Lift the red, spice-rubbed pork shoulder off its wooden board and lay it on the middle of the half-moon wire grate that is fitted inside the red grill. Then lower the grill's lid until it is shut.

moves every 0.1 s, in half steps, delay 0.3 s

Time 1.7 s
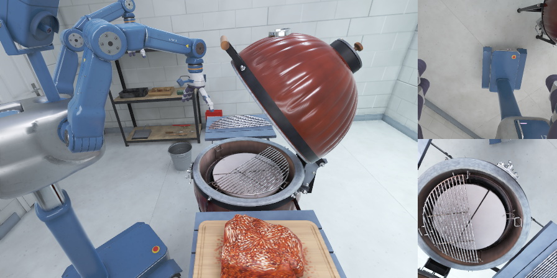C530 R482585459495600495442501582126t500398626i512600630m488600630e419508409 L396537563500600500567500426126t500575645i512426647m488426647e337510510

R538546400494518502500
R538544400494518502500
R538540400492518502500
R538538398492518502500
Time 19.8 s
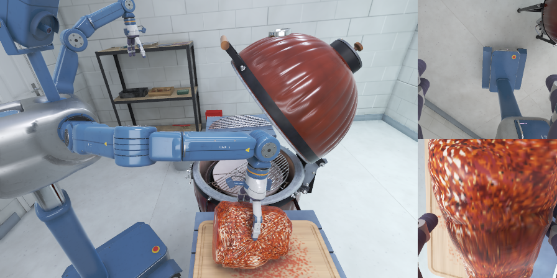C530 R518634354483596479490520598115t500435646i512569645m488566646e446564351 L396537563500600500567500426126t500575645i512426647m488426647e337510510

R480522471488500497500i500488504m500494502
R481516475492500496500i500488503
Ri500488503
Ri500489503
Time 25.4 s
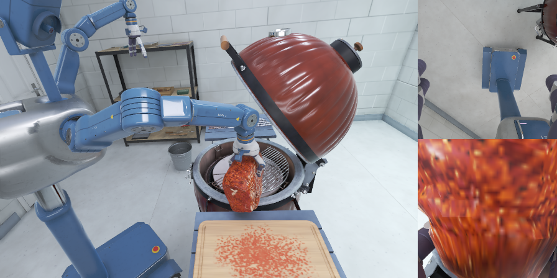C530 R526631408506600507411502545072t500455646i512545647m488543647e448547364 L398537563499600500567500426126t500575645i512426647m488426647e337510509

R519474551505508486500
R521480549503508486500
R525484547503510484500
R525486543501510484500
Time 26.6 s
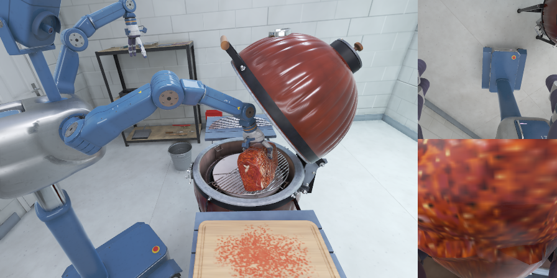C530 R547639442535594499424529559071t500457646i512546646m488544647e456546407 L397537563500600500567500426126t500575645i512426647m488426647e337510509

R492518529472506466500
R494520528472504466500
R493522524474504465500i500472497
R495524518474502467500
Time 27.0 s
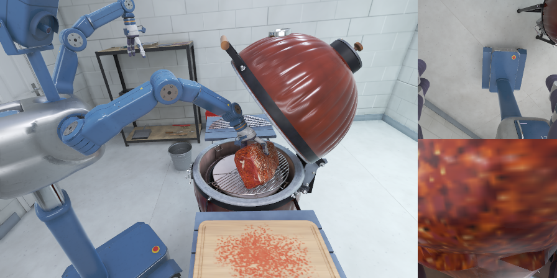C530 R546642450552583479437554555070t500458646i512546646m488544647e454548422 L396537563500600500567500426126t500575645i512426647m488426647e337510509

R497524512476502469500
R494520506478502473500t500531492
R494518500481500475500m500470494
R496518496483498477500
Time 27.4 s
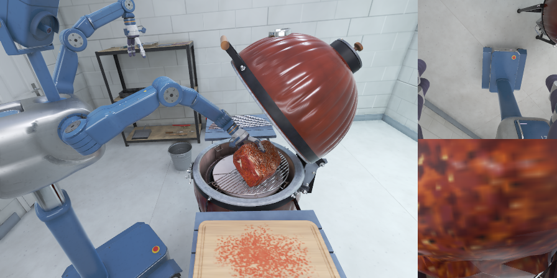C530 R546647457567565464451575545069t500458645i512546646m488544647e451556437 L396537563500600500567500426126t500575645i512426647m488426647e337510509

R498514492487498481500
R497510490487500485500
R493502490491500486500
R489498491493498488500
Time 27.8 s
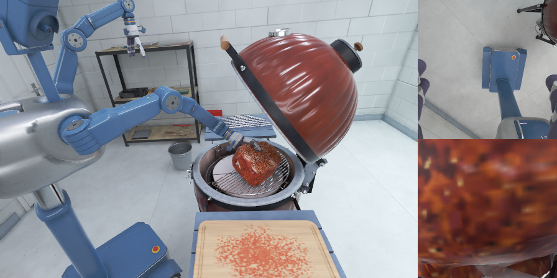C530 R545651461575549456464587534068t500459645i512546646m488544647e448567445 L396537563500600500567500426126t500575645i512426647m488426647e337510509

hold
hold
hold
hold
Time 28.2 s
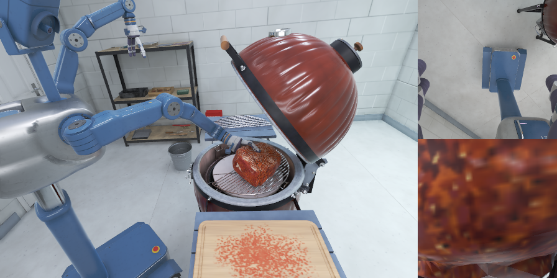C530 R544654462579539453471592528068t500460645i512546646m488544647e447575448 L397537563500600500567500426126t500575645i512426647m488426647e337510509

R497498480500500500500t500526495i500474498m500473496
R497496480t500507502i500491503m500491501
Rt500485503i500513502m500515501
R499488480t500473500i500520500m500521499
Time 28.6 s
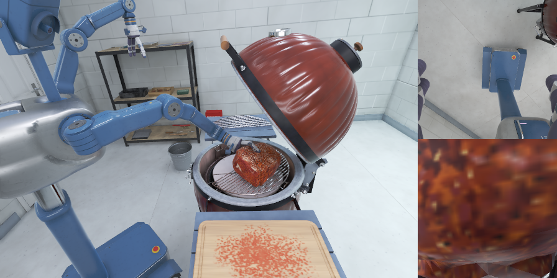C530 R544654462579539453472592528068t500460645i512546646m488544647e447576449 L397537563500600500567500426126t500575645i512426647m488426647e337510509

Rt500475498i500517499m500518498
R497490476500500502500t500485498i500510500m500513498
Ri500509499
R493498478i500508499
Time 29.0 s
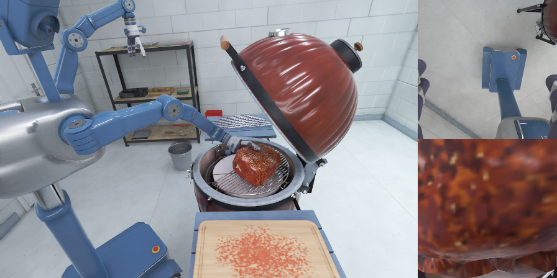C530 R545654462579538453472592528109t500439647i512564646m488566647e447577449 L397537563500600500567500426126t500575645i512426647m488426647e337510509

R489502483
R483502487502502506500
R477500491505502510500i500509498m500503498
R472494496505500510500
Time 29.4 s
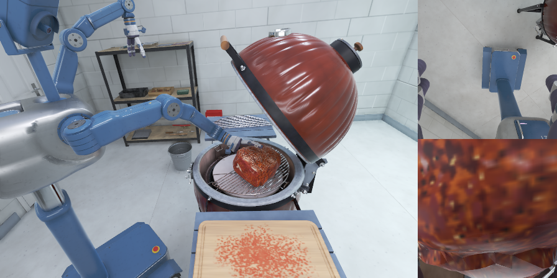C530 R545653462580538453473592528122t500430646i512568647m488571647e447576449 L396537563500600500567500426126t500575645i512426647m488426647e337510509

R464492502505500510500i500509497
R458488506505500512500m500501499
R453482511507502514500
R451476515507502514500i500509497m500499500
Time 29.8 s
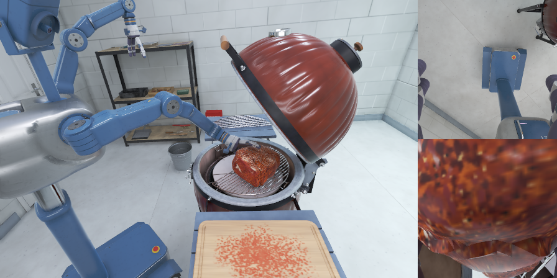C530 R541653464579541454470591530122t500429645i512567648m488570646e446573450 L397537563500600500567500426126t500575645i512426647m488426647e337510509

R451466519507500512500i500504498
R453458519505500510500i500499500m500497502
R459460512505500510500i500494501m500497501
R468464508i500493502m500498501
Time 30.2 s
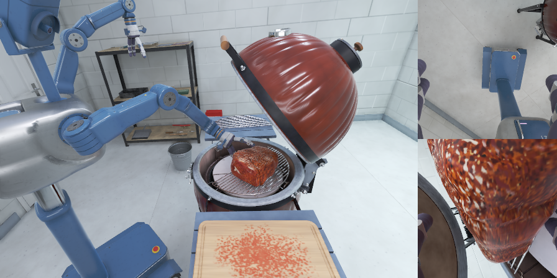C530 R533651468575549456463587533126t500429646i512579644m488572645e443566452 L397537563500600500567500426126t500575645i512426647m488426647e337510509

R482476505502500504500i500494502
R492492498
hold
hold
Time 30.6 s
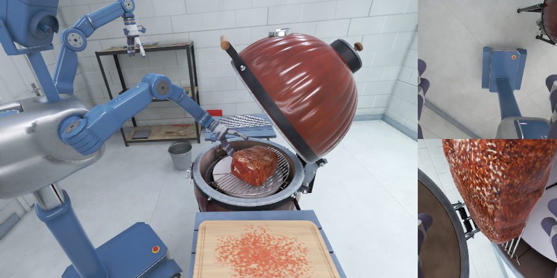C530 R526643472573554457459584536124t500429645i512572646m488569646e438555453 L396537563500600500567500426126t500575645i512426647m488426647e337510509

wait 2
R498496496
hold
R498496494
hold
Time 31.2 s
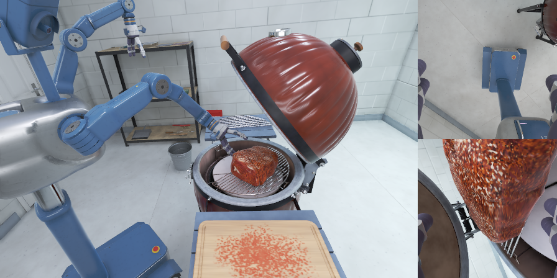C530 R526643472572554457458584536123t500430646i512569647m488569647e437554453 L396537563500600500567500426126t500575645i512426647m488426647e337510509

hold
hold
R496492496 L494498494
R496480496e513532509 L494486494e544522540
R496464496e513514509 L492470494e542502538
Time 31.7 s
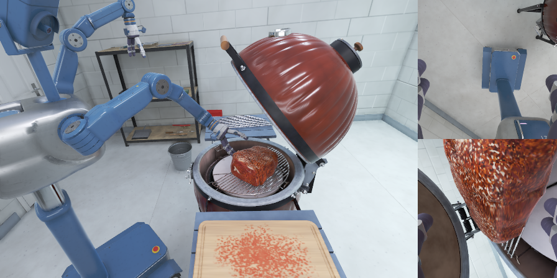C530 R526643472572554457458584536123t500430646i512569647m488569647e438554453 L396537563500600500567500426126t500575645i512426647m488426647e337510509

R496450496e513502509 L492456492e544494541
R496442496e510496507 L492446492e551502547
R496446496e510500507 L492452492e551502545
R496454496e513504509 L494462494e546500541
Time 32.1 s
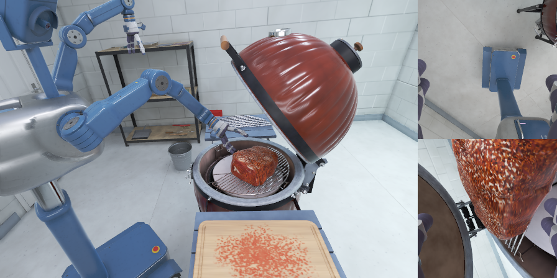C530 R526638472572554457458584536123t500430646i512569647m488569647e437550453 L396532563500600500567500426126t500575645i512426647m488426647e337507510

R496456496e513506509 L494462494e544498540
R496462496e515512509 L492468492e540492536
R496478494e517526511 L491482490e536498532
L492496492
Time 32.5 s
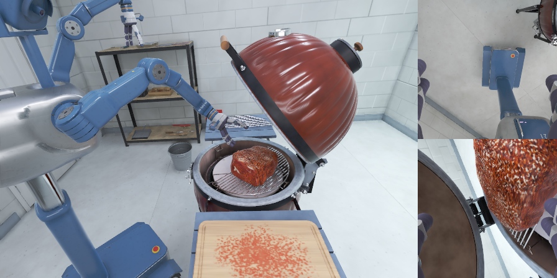C530 R526627472572554457458584536123t500429646i512569647m488569647e437540453 L397522563500600500567500426126t500575645i512426647m488426647e338498510

hold
hold
hold
R496492496500502498500t500501500i500499500m500499500
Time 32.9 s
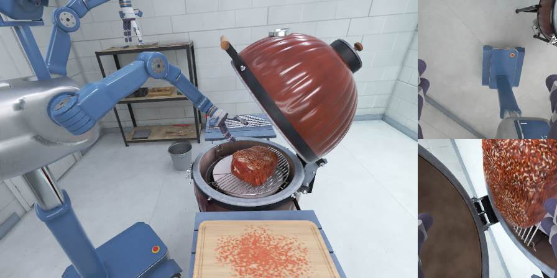C530 R526624472572554457458584536123t500429646i512569647m488569647e437534453 L396518563500600500567500426126t500575645i512426647m488426647e337490509

R490480497506506498500t500511500i500488500m500488500
R484464497512512495500t500511500
R480448497518520493500t500510500i500489500m500489500
R476438497520524491500t500506500i500489500m500489500
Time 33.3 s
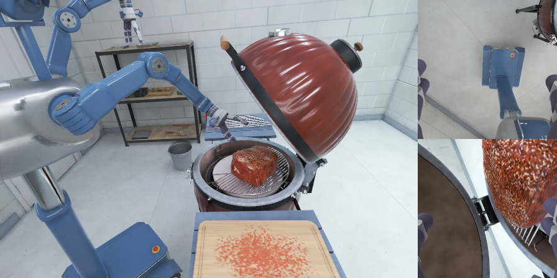C530 R526623472572554457459584537120t500431646i512568647m488568647e437535453 L396518563500600500567500426126t500575645i512426647m488426647e337490509

R472434496522526491500t500505500i500496500m500496500
R468428496523528491500t500505500i500496500m500496500
R466426494525530491500t500507500i500496500m500496500
R468426494525528489500t500503500i500494500m500494500
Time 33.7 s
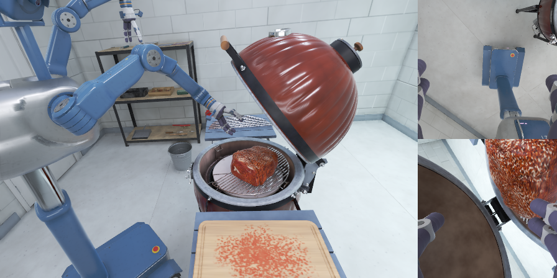C530 R522613472569556454470580552092t500443646i512552647m488552647e434528452 L396518563500600500567500426126t500575645i512426647m488426647e337490509

R468424496525528489500i500497500m500497500
R468424496523528491500t500502500
R468424496523528491500t500509500i500493500m500493500
R468426494523528491500t500502500i500501500m500501500
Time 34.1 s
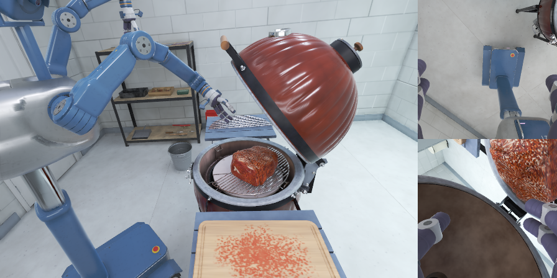C530 R516598471563560451488570571082t500449646i512548647m488548647e428517450 L396518563500600500567500426126t500575645i512426647m488426647e337490509

R470426494525528491500i500502500m500502500
R470424494525530491500
R468426494523528491500
R468426494523528491500
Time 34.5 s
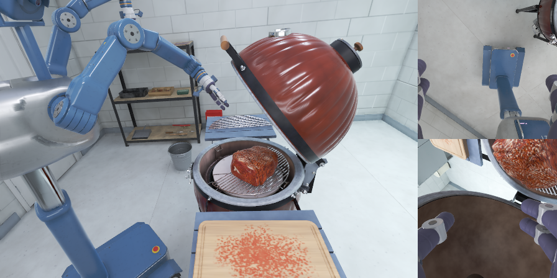C530 R509583471557565450508556582075t500453646i512546647m488546647e421507447 L396518563500600500567500426126t500575645i512426647m488426647e337490509

R470426494525528489500
R470426494525528489500
R469426492525528491500
R471428492525528491500
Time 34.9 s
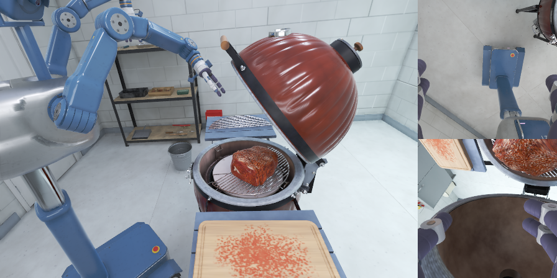C530 R503568470552570451529539587079t500451646i512548647m488548647e415500442 L396518563500600500567500426126t500575645i512426647m488426647e337490509

R473428492525528491500
R475432491523528491500
R477430491523528491500
R477434491523526491500
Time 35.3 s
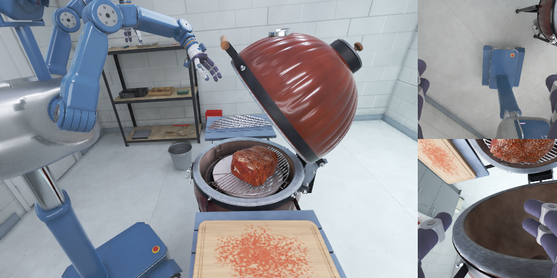C530 R498553469548575455549520585079t500451646i512548647m488548647e409494436 L396518563500600500567500426126t500575645i512426647m488426647e337490509

R479434489525528491500
R481438487525528491500
R485442487525528491500
R489444489525526491500
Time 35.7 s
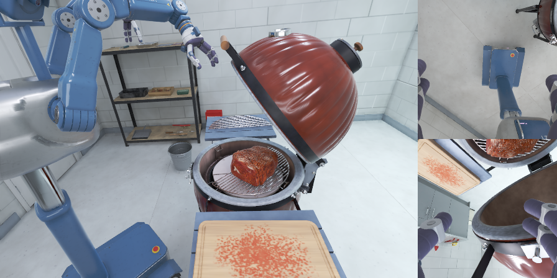C530 R494539468544580460566501575079t500451646i512548647m488548647e406490431 L396518563500600500567500426126t500575645i512426647m488426647e337490509

R495446486525526491500
R499448486525528491500
R505454486525528491500
R513458483525526491500
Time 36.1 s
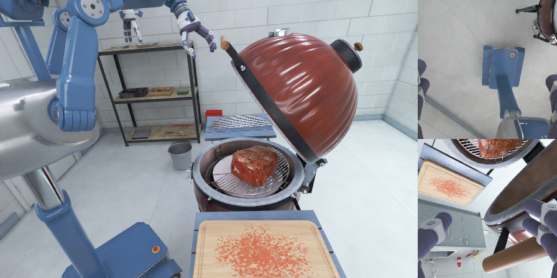C530 R492527467542584467579483558079t500451646i512548647m488548647e405488427 L396518563500600500567500426126t500575645i512426647m488426647e337490509

R521464481525526491500
R525472481525528491500
R531482480526528493500
R537490480526526493500
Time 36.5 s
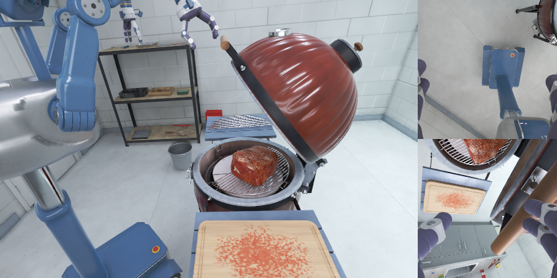C530 R494517465542587475587469537079t500451646i512548647m488548647e407487423 L396518563500600500567500426126t500575645i512426647m488426647e337490509

R545506477528524492500
R553524477528522494500
R551544479524516497500
R545556483518510499500
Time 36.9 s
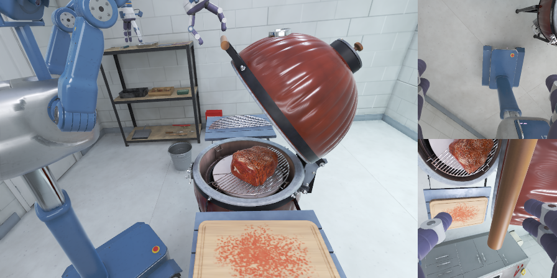C530 R502514462542589483591459512079t500451646i512548647m488548647e413489420 L396518563500600500567500426126t500575645i512426647m488426647e337490509

R535558488512504499500
R523552491508500500500
R514542493506500500500
R508532494504500500500
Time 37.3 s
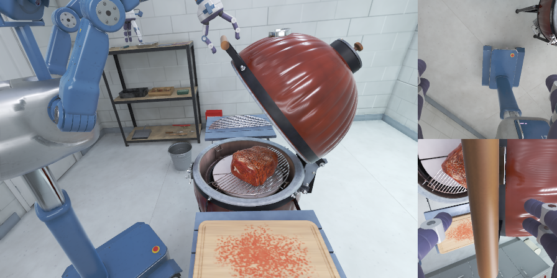C530 R514523459542591493591458496079t500451646i512548647m488548647e420491414 L396518563500600500567500426126t500575645i512426647m488426647e337490509

R500518494
R496506494
hold
hold
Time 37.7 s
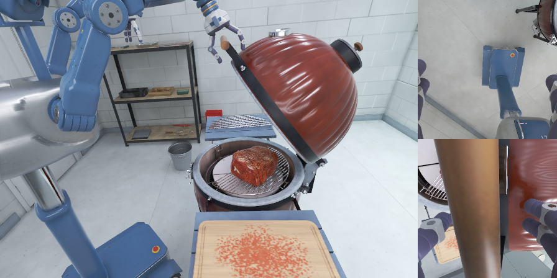C530 R518531459542591497591458495079t500451646i512548647m488548647e423492411 L396518563500600500567500426126t500575645i512426647m488426647e337490509

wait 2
R484508495500500504500t500505500i500496500m500496500
R474518496500500508500
R464524496499500512500i500495500m500495500
R456528497499500516500i500495500m500495500
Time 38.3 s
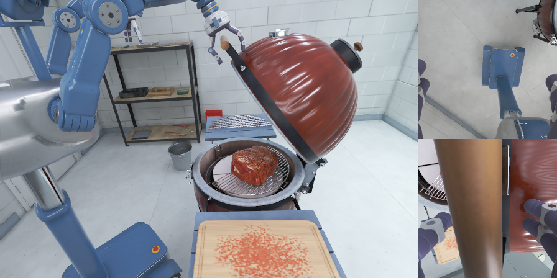C530 R518532459542591497591458495079t500451646i512548647m488548647e423492411 L396518563500600500567500426126t500575645i512426647m488426647e337490509

R448536497499500518500i500495500m500495500
R440542495497500520500t500503500i500500499m500500499
R428558496495502524500t500504499i500499500m500499500
R422564499496502528500t500504499i500501500m500501500
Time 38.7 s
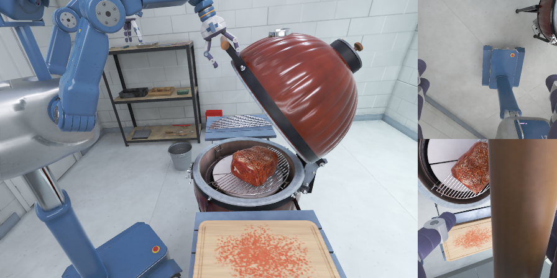C530 R512537459534594496594466495070t500456646i512543647m488543647e422491410 L396518563500600500567500426126t500575645i512426647m488426647e337490509

R418574499496502530500t500505500i500500501
R420584499496500532500t500505500
R422586499496500530500t500505500i500499500
R422586501498502526500t500505500i500499500
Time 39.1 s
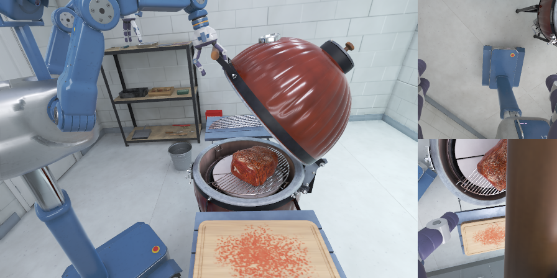C530 R498546459519598494598481495067t500460645i512544646m488543646e419489409 L396518563500600500567500426126t500575645i512426647m488426647e337490509

R420588501499502522500t500505500i500500499
R420592499501500518500t500505500i500501500
R426594498503500514500t500505500i500501500
R432598500503500512500t500505500
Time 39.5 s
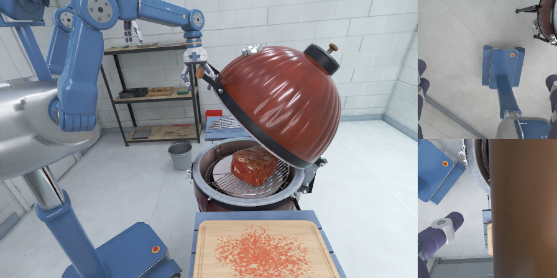C530 R482563460498600492600501495061t500465645i512544647m488543646e418488409 L397518563500600500567500426126t500575645i512426647m488426647e337490509

R438600500504500508500t500505500i500499500
R440600499506500506500t500505500
R440602499506500504500t500505500
R440604499504500502500t500505500
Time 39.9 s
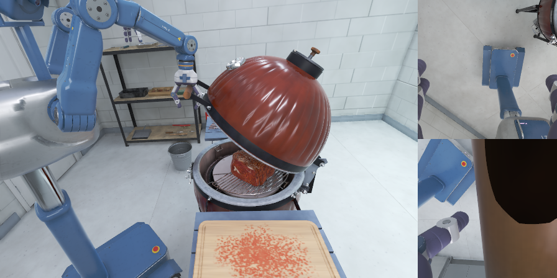C530 R468582460488599493599512495056t500471646i512545646m488543646e417488410 L396518563500600500567500426126t500575645i512426647m488426647e337490509

R442606499504500502500t500505500
R444608499504500502500t500505500
R448606499504500502500t500505500
R450606497t500505500
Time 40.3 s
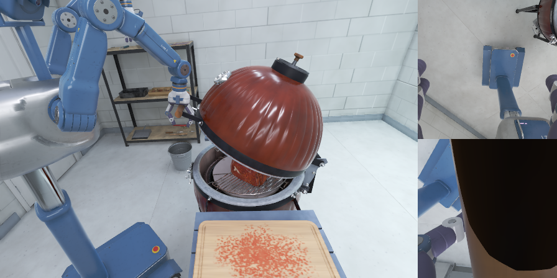C530 R457603461484599496599516496049t500477645i512544646m488543646e419490416 L397518563500600500567500426126t500575645i512426647m488426647e337490509

R452608497502500502500t500505500
R454608497502500504500t500505500
R460604496502500504500t500505500
R464596496500500504500t500505500
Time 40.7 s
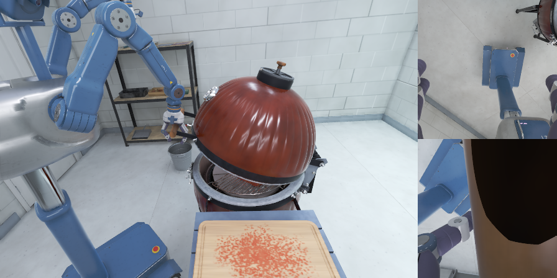C530 R447625462482598498598518496043t500484645i512544646m488543646e423497430 L397518563500600500567500426126t500575645i512426647m488426647e337490509

R470584496500500502500t500505500
R476572495502502502500t500505500
R480562497502502502500t500503498i500496500m500497500
R482554497502500502500t500503498i500495500m500495500
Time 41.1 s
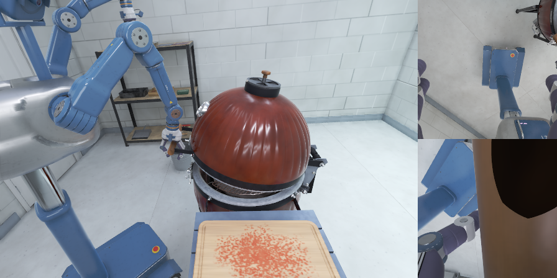C530 R440646462477597498597523496037t500490646i512544646m488543646e430511443 L397518563500600500567500426126t500575645i512426647m488426647e337490509

R484548497
R486540497502500500500
R486534497502500500500
R488530499502500500500
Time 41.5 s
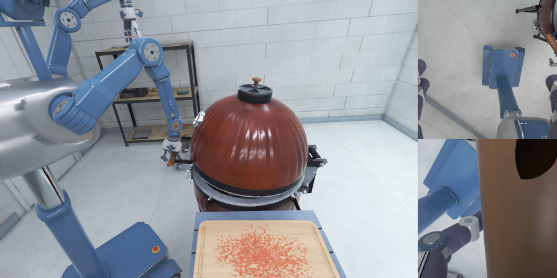C530 R438659462474596498596526496030t500495644i512542646m488541646e435523448 L397518563500600500567500426126t500575645i512426647m488426647e337490509

R488526499
R490522499502500500500
R490518499t500503499i500496500m500497500
R492516498
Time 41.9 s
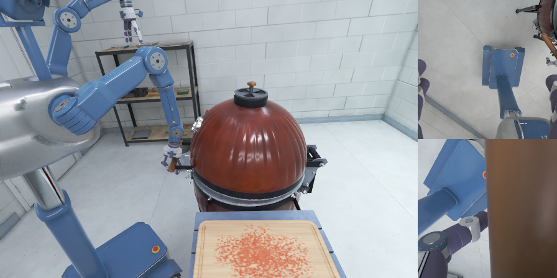C530 R436667462472596498596528496027t500495644i512541646m488539646e438530450 L397518563500600500567500426126t500575645i512426647m488426647e337490509

R494514500500500500500m500497500
R494512500t500503500i500496500m500496500
R492510498t500497502i500496500m500496500
R492510498i500495500m500495500
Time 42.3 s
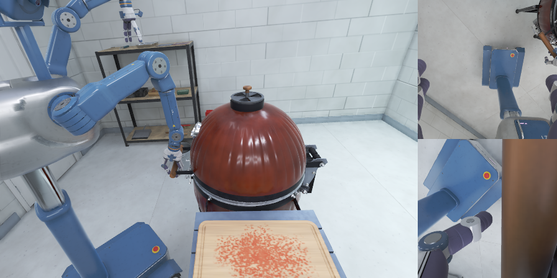C530 R436671462471596498596529496023t500497643i512538646m488537646e439534451 L396518563500600500567500426126t500575645i512426647m488426647e337490509

R492510498t500499501i500498500m500498500
R492510498502500502500t500503499i500497500m500497500
R490510499
R490512499
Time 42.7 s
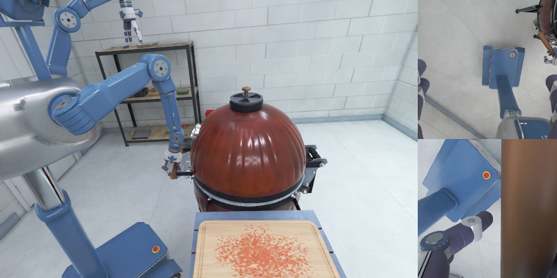C530 R436674462471596498596529496020t500496644i512534646m488533646e439537452 L396518563500600500567500426126t500575645i512426647m488426647e337490509

R488512497
R488512497500500502500
hold
hold
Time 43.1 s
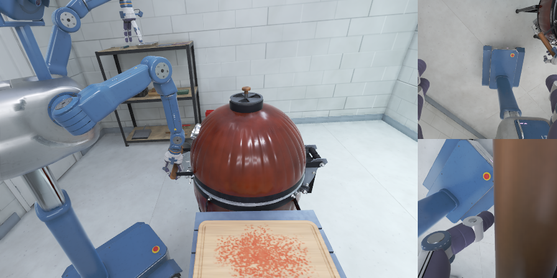C530 R436675462470595499595530496016t500499644i512533646m488531647e440539452 L397518563500600500567500426126t500575645i512426647m488426647e337490509

hold
R492498498
hold
hold
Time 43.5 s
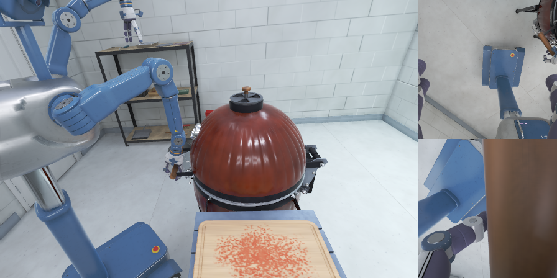C530 R436677462469595499595531496015t500499643i512532646m488531647e441540452 L397518563500600500567500426126t500575645i512426647m488426647e337490509

Rt500502499i500497499m500497499
R494498498500500500500
Rt500502500
hold
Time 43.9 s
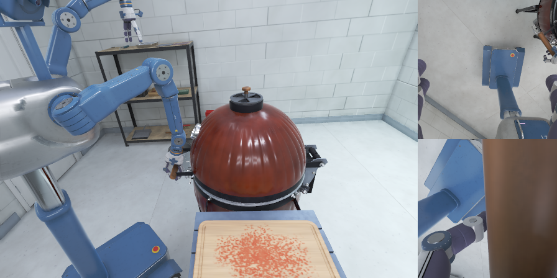C530 R436676462469595498595531496015t500499643i512532646m488531646e441540452 L396518563500600500567500426126t500575645i512426647m488426647e337490509

Rt500501500i500499500m500499500
Rt500501500i500498500m500498500
R494498498t500501500
Rt500501500
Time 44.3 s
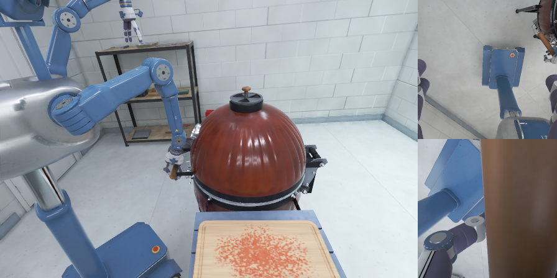C530 R436676462468595498595531496011t500501643i512530646m488529646e441540451 L396518563500600500567500426126t500575645i512426647m488426647e337490509

Rt500501500i500498500m500499500
Rt500501500m500499500
Rt500499500i500499500
Rt500484504i500506501m500506501
Rt500465505i500515502m500516502
Rt500457502i500519501m500520501
Ri500516500m500517500
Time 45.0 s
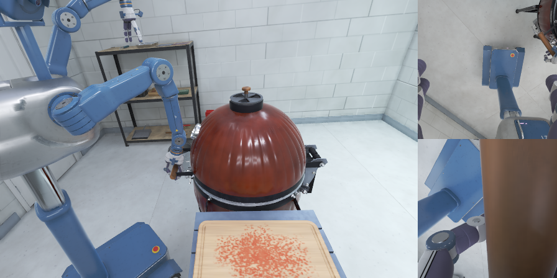C530 R436676462468595498595532496007t500503643i512527645m488527646e441540451 L396518563500600500567500426126t500575645i512426647m488426647e337490509

Rt500479497i500512499m500509499
Ri500506499m500503499
Rt500494499i500501500
Ri500498500
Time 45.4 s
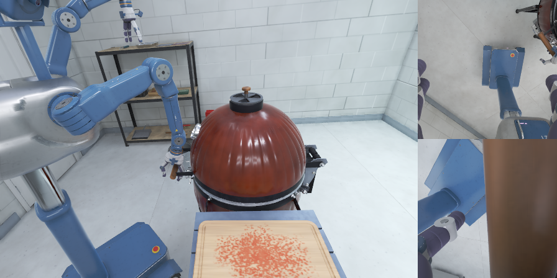C530 R436676462469595498595531496066t500462647i512545647m488545647e441540451 L396518563500600500567500426126t500575645i512426647m488426647e337490509

hold
R496496498
R502484500502500498500
R510470499
